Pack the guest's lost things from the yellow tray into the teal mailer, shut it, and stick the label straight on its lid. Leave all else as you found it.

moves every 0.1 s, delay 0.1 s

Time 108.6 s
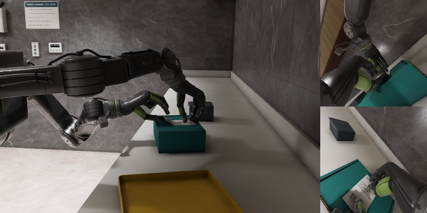C511 R529558505502599510590494543009t516533624i521558625m504558625r488558622l472560609e462518427 L506554502585549519449586506008t516464622i524441625m506442625r490457556l478459551e420588554

Rt500511497i500495498 L479495498t499500501i500498500m500497500r500502504l500500503e497503500
Rt500512496i500494498m500497499 L486497499t499503502l500501503
Rt501509497 L492498500t499504502r500502507l501502506
L495499499t500503501r500500504l500501503
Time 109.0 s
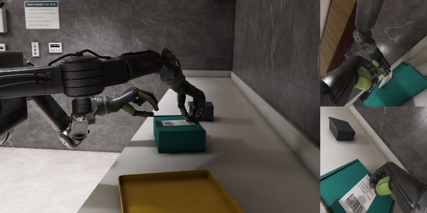C511 R530559505503599510590493543000t516543621i521553624m504555623r488558622l472560609e462518427 L499553501585549519449586506012t515466624i524439625m506439625r490459562l479460556e419590554

Rt500504499 Lr500500504l500500503
Rt499493503i500505501m500503502 Ll500500502
Rm500504503 L500499500r500500502
Rt500493502i500506502m500505503 Lr500500502l501500501
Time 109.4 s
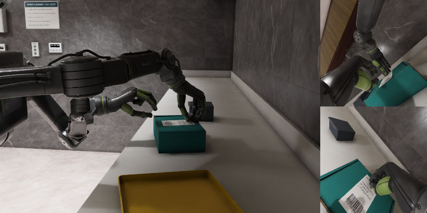C511 R530559505503599510590493543000t515541623i521557625m504555624r488558622l472560609e462518427 L499553501585549519449586506013t515467624i524439625m506439625r490459565l478460558e419590554

Rt499493502 Ll501500501
Rt499493502i500503501m500506503 Lr500501501
Rt499493502 Ll500501501
Rt499493502m499506503 L500499499
Rt499493502m499506503
Rt499493502m499507503
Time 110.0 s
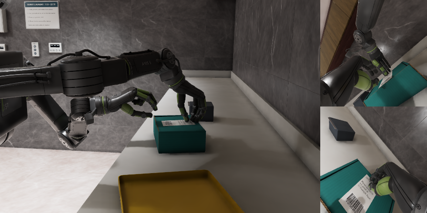C511 R530558505503599510590493543006t515538624i521560626m504557625r488558622l472560609e462518427 L499553501585549519449586506013t515467624i524439625m506439625r490460566l479461560e419590554

Rt499492502i500499500
Ri500498500
R499502499 L495497509497501503500t500505500i500496500m500496500
R499497499t499492502m500506503 L487494526493504507500
R492493499i500499499 L481491539491506510500t500508500i500492500m500492500e490496536
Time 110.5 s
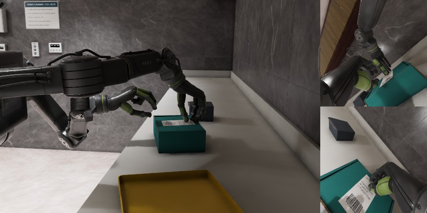C511 R529558504502600510590494543014t515531626i521558626m504562627r488558622l472560609e462518428 L495552507582556512443582502021t515471624i524435625m506435625r490460566l479461560e417590558

R481490499t499499500 L480488543491507511500
R476494499t500504499m500497499 L483486542493507512500t500509500i500490500m500490500
R479503498t501505498m500495497e498496487 L487484541496506513500
R487509498t501504499e499500492 L491482541498505514500t500511500i500490500m500490500
